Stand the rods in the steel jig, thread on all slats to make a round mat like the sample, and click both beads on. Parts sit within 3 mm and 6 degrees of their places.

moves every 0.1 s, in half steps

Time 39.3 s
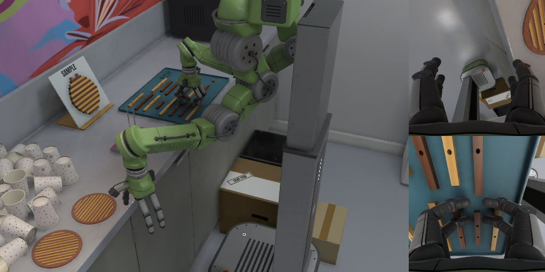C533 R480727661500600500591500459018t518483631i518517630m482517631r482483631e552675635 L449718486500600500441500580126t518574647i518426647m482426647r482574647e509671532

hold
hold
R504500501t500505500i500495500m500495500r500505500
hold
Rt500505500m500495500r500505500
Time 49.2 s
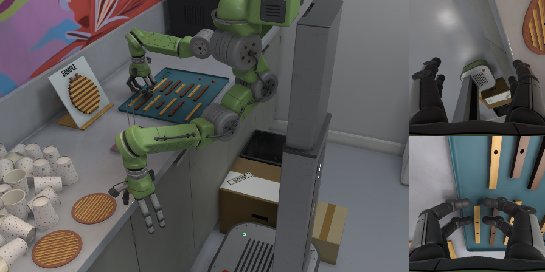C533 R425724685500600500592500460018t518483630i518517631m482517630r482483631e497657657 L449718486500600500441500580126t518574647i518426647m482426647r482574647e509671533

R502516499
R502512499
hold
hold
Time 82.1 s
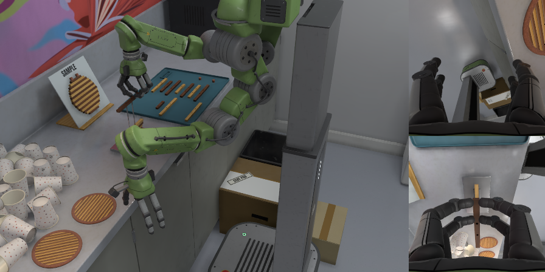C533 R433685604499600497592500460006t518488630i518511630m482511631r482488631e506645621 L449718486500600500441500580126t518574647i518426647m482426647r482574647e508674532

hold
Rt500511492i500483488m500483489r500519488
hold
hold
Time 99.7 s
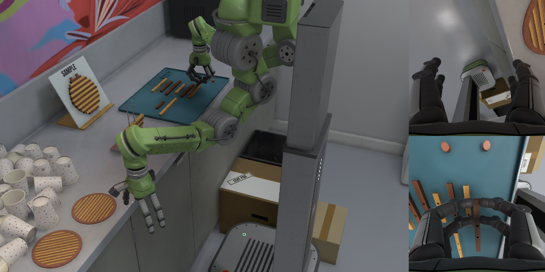C533 R489715689500600501592500460006t518489630i518511630m482511631r482489631e548668642 L449718486500600500441500580126t518574647i518426647m482426647r482574647e508674532

R424452426
R426454427t500509494i500485490m500484490r500516490e458486501
R426454427t500510493i500484489r500517489
R426452427i500483489m500483489r500518488
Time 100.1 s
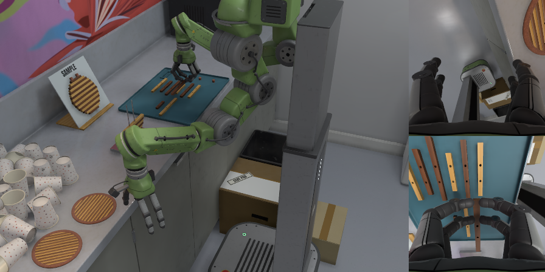C533 R473705674501600501592500460006t518489630i518511630m482511631r482489631e540665642 L449718486500600500441500580126t518574647i518426647m482426647r482574647e508674532

R426452427
R426452427
R426454427
R428454429
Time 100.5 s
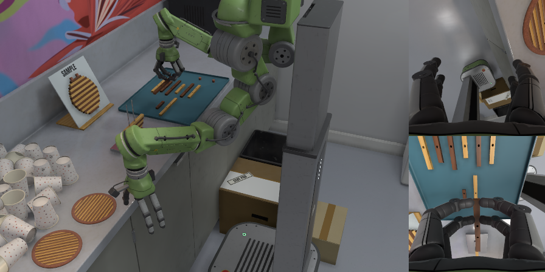C533 R458696659501600501591500460006t518489630i518511630m482511631r482489631e528658641 L449718486500600500441500580126t518574647i518426647m482426647r482574647e508674532

R428454427
R426452427e435452481 Le500502500
R429454425
R434454420
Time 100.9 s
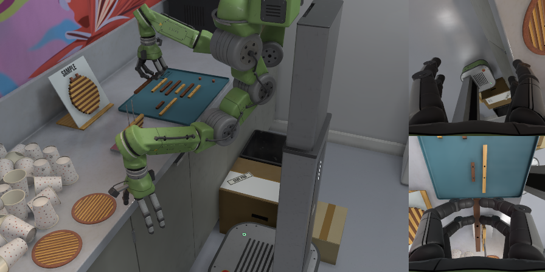C533 R442686644501600501592499460006t518489630i518511630m482511631r482489631e514648637 L449718486500600500441500580126t518574647i518426647m482426647r482574647e508674532

R449462412
R468472401
R493484393
R513492390
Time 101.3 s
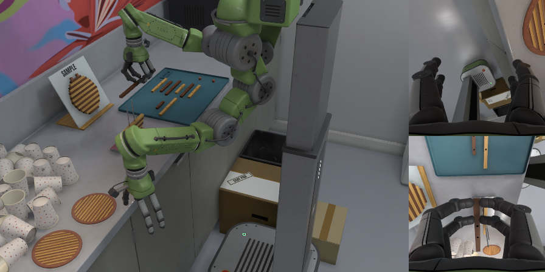C533 R434681623501600501592500460006t518489630i518511630m482511631r482489631e506644628 L449718486500600500441500580126t518574647i518426647m482426647r482574647e508674532

R522498402
R522500423
R517502451
R508500479
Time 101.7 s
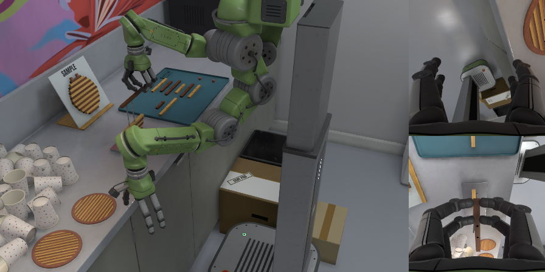C533 R438681606500600501592500460006t518489630i518511630m482511631r482489631e508645621 L449718486500600500441500580126t518574647i518426647m482426647r482574647e508674532

hold
hold
hold
hold
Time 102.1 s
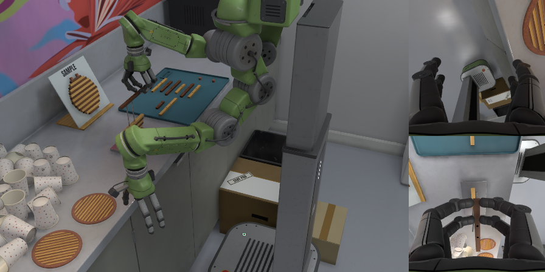C533 R437681606500600500592500460006t518489630i518511630m482511631r482489631e508645621 L449718486500600500441500580126t518574647i518426647m482426647r482574647e508674532

R492502500
R480504499500502500500e476496496
R482508499e480494497
R492510500e492498498
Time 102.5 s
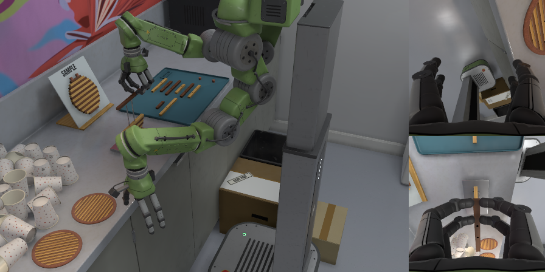C533 R434682606501600500591500459006t518489630i518511630m482511631r482489631e505644621 L449718486500600500441500580126t518574647i518426647m482426647r482574647e508674532

R500512500e498504499
R504512501e500504500
R506510502e502504501
R504510501e500504500
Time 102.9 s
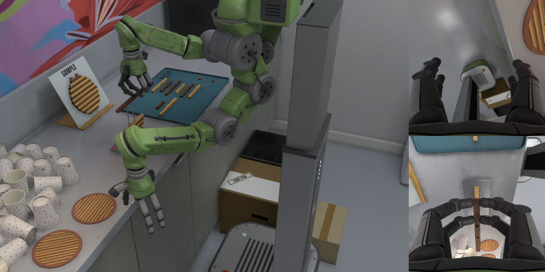C533 R434684606501600500591500459006t518489630i518511630m482511631r482489631e506645621 L449718486500600500441500580126t518574647i518426647m482426647r482574647e508674532

hold
hold
hold
hold
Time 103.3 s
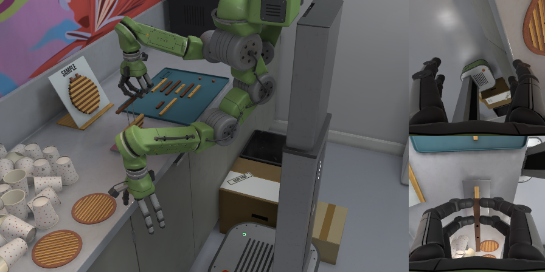C533 R434685605500600500591500459006t518489630i518511630m482511631r482489631e506645621 L449718486500600500441500580126t518574647i518426647m482426647r482574647e508674532

hold
hold
R504518501
R504540501
R504560501
